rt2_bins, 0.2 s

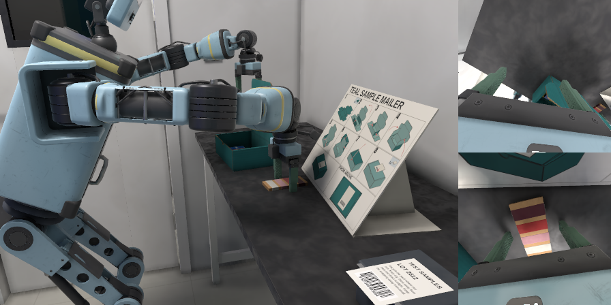R 589 -216 843, 1 -1 -100, 6 -100 1, 95. L 622 290 1032, 1 0 -100, 43 -90 1, 110. Base. Camera 248 -1120 1235, 19 94 -30, 98 -21 -5

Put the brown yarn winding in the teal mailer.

0 128 128 128 128 128 128 44 128 128 128 128 128 128 0 128 128 128
